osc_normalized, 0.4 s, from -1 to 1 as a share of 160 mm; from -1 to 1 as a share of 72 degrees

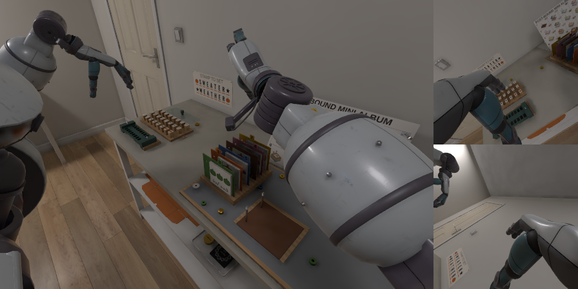R 719 38 1197, 65 64 -41, 1 53 85, 119, tips 21 -14 152, 30 130 154, 6 130 154. L 490 527 1083, 0 0 -100, -100 0 0, 119, tips 21 14 152, 30 -130 154, 6 -130 154. Base. Camera 279 -374 1353, 53 65 -55, 76 -65 -3

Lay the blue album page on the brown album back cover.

[0.061, -0.090, -0.290, 0.191, 0.483, -0.114, -1.00, 0.000, 0.000, 0.000, 0.000, 0.000, 0.000, 0.000, 0.000, 0.000, 0.000, 0.000, 0.000, 0.000, 0.000, 0.000, -1.00, 0.000, 0.000, 0.000, 0.000, 0.000, 0.000, 0.000, 0.000, 0.000, 0.000, 0.000, 0.000]
